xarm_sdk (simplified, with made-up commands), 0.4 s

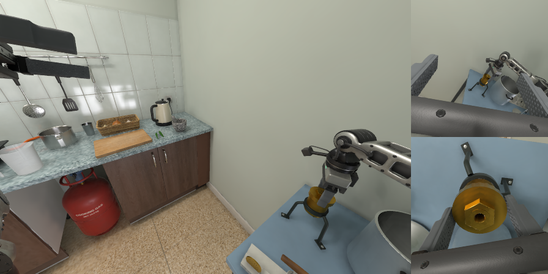R 570 -195 167, 0 0 -100, 98 -22 0, 69. L 255 306 560, 82 -54 -16, -48 -82 29, 110. Base. Camera 123 37 556, 81 36 -47, 40 -91 0
right.set_servo_cartesian([570.0, -195.3, 167.0, -180.0, 0.0, 77.5])
right.set_gripper_position(529)
left.set_servo_cartesian([255.4, 306.5, 560.1, 119.6, -70.5, 28.5])
left.set_gripper_position(850)
base.move(0.0, 0.0, 0.0)

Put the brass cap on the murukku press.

right.set_servo_cartesian([570.0, -195.3, 166.0, -180.0, 0.0, 27.5])
right.set_gripper_position(503)
left.set_servo_cartesian([255.4, 306.5, 560.2, 119.6, -70.5, 28.5])
base.move(-0.2, 0.1, 0.0)
